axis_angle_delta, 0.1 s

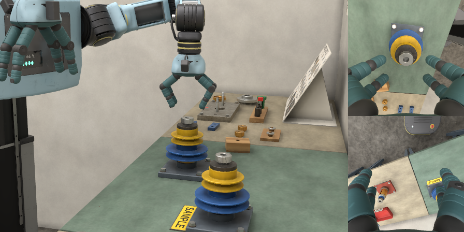R 355 -207 1172, 0 0 -100, 0 100 0, 112, tips 19 -66 131, 19 66 131, -19 66 131, -19 -66 131. L 388 237 1036, 0 0 -100, -90 -44 0, 60, tips 19 38 120, 19 -39 120, -19 -39 120, -19 38 120. Base. Camera 1060 -793 1302, -55 80 -23, 82 57 1

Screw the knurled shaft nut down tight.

right position: 0.0 0.0 0.0
left position: -0.1 0.0 4.5; rotation: 0.40 0.91 0.13 0.2; gripper: 6.1; thumb: 0.0 0.0 0.0; index: 0.0 0.0 0.0; middle: 0.0 0.0 0.0; ring: 0.0 0.0 0.0
base: 0.0 0.0 0.0
